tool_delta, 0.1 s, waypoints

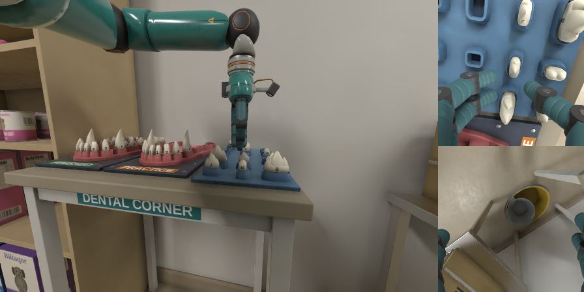R 293 -107 92, 0 100 0, -70 0 72, 126, tips 0 -75 146, 12 74 147, -12 74 147. L 48 39 340, 0 100 0, -10 0 -100, 27, tips 0 22 146, 12 -22 147, -12 -21 147. Base. Head 46 8. Camera 89, 0 14 99, 100 0 0

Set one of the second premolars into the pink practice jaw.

R500500500 L510505507500501512499t500500500i500500500m500500500 B500500500 E498500
